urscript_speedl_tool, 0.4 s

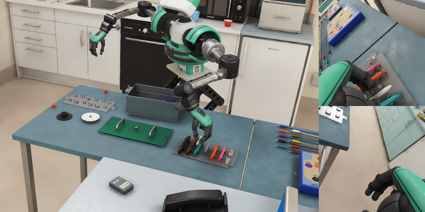R -331 781 2240, 1 100 0, -74 1 -67, 25, tips 15 27 125, 24 67 126, 6 66 125, -10 40 66, -21 39 60. L 217 827 1361, -4 100 2, -92 -5 39, 3, tips 15 -38 125, 23 -56 125, 6 -55 126, -10 -42 56, -22 -42 51. Base. Camera 1750, 3 45 89, 100 -6 0

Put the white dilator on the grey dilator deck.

speedl(in_tool([0.000, 0.000, 0.000, 0.00, 0.00, 0.00]), a=5) # right
rq_move(189) # right
set_thumb([0.000, 0.000, 0.000]) # right
set_index([0.000, 0.000, 0.000]) # right
set_middle([0.000, 0.000, 0.000]) # right
set_ring([0.000, 0.000, 0.000]) # right
set_little([0.000, 0.000, 0.000]) # right
speedl(in_tool([0.000, 0.000, 0.000, 0.00, 0.00, 0.00]), a=5) # left
rq_move(255) # left
set_thumb([0.000, 0.000, 0.000]) # left
set_index([0.000, 0.000, 0.000]) # left
set_middle([0.000, 0.000, 0.000]) # left
set_ring([0.000, 0.000, 0.000]) # left
set_little([0.000, 0.000, 0.000]) # left
set_base([-0.149, 0.124, 0.005])
